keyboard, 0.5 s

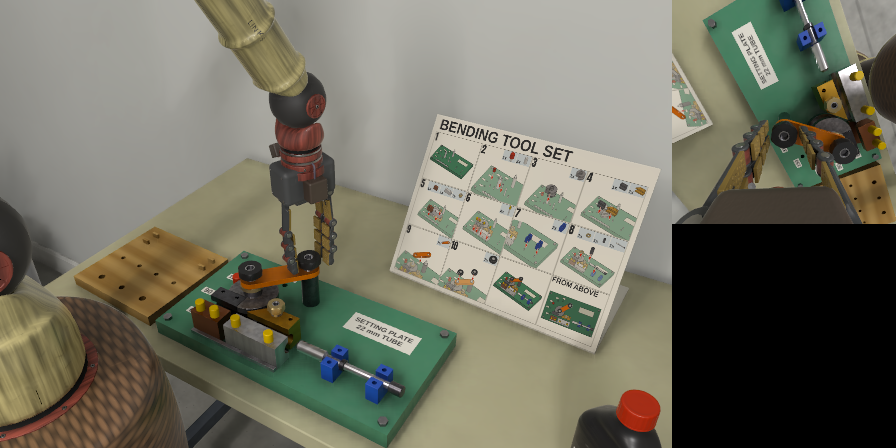R -64 625 849, 0 100 0, -83 0 -56, 48. Base. Camera 754, -2 55 83, 100 3 0

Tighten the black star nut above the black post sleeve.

> q60
